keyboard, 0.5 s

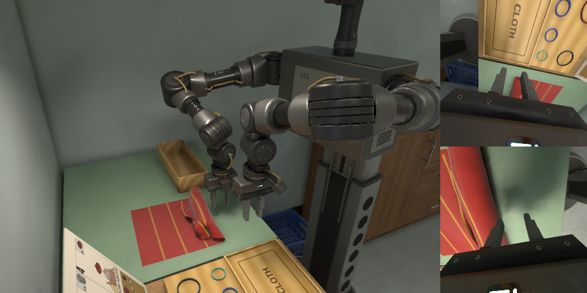R 6 663 887, 0 100 0, 91 0 42, 43. L 93 540 671, -1 100 0, -91 -1 -41, 30. Camera 723, 0 44 90, 100 -1 0

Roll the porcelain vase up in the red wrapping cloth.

R> a15 r2 s15 e3
